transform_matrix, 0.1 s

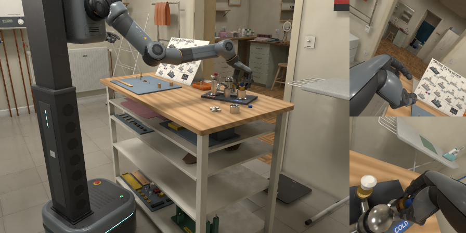R 538 -661 930, -1 0 -100, 67 -74 -1, 24, tips 17 24 123, 25 64 125, 6 65 125, -13 40 67. L 587 357 1109, 19 -91 -38, -98 -21 0, 19, tips 17 -22 124, 26 -71 125, 6 -44 75, -13 -40 67. Base. Camera -808 -1314 1288, 73 60 -34, 63 -78 -1
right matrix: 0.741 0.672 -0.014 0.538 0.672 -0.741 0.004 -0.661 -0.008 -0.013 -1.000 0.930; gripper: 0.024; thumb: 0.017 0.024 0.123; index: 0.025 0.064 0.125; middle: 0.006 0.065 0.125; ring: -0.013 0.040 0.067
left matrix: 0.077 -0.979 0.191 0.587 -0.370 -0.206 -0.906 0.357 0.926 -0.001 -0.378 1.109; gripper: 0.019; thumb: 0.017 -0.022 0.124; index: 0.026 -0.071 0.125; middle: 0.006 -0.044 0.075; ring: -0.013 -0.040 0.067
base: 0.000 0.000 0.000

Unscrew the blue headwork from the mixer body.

right matrix: 0.741 0.672 -0.015 0.538 0.672 -0.741 0.005 -0.660 -0.008 -0.014 -1.000 0.930; gripper: 0.007; thumb: 0.021 0.057 0.111; index: 0.024 0.048 0.119; middle: 0.006 0.047 0.117; ring: -0.013 0.040 0.064
left matrix: 0.077 -0.979 0.191 0.587 -0.370 -0.206 -0.906 0.358 0.926 -0.001 -0.378 1.109; thumb: 0.017 -0.021 0.123; index: 0.026 -0.072 0.125; ring: -0.013 -0.040 0.066
